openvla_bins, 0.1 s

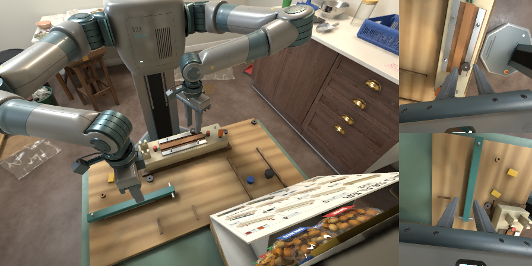R -183 173 598, 0 68 73, -36 -69 63, 40. L -23 -26 805, 0 68 73, -71 -52 48, 40. Base. Camera 688, 0 -68 -73

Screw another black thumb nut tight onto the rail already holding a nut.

128 128 128 128 128 128 79 136 124 129 128 102 100 79 128 128 128
